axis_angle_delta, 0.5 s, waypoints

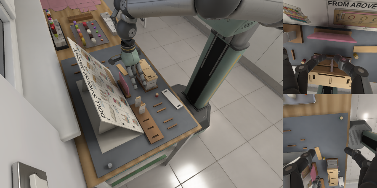R 460 -260 1004, -1 1 -100, -100 -1 1, 69, tips 0 -44 145, 23 102 129, 0 42 146, -23 103 129. L 543 5 904, -4 8 -100, 1 -100 -8, 17, tips 0 19 145, 23 -101 131, 0 -16 146, -23 -100 131. Base. Camera 761 483 1471, -30 -50 -81, -89 46 5

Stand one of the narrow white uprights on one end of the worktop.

right position: 0.0 0.1 0.0; rotation: -0.99 0.05 -0.15 0.1; gripper: 6.9; thumb: 0.0 0.0 0.0; index: 0.0 0.0 0.0; middle: 0.0 0.0 0.0; ring: 0.0 0.0 0.0
left position: 2.6 17.1 3.5; rotation: -0.87 -0.49 -0.01 4.7; gripper: 1.7; thumb: 0.0 -0.1 0.0; index: 0.0 -0.2 -0.2; middle: 0.0 0.0 0.0; ring: 0.0 -0.3 -0.3
base: 0.0 0.0 0.0
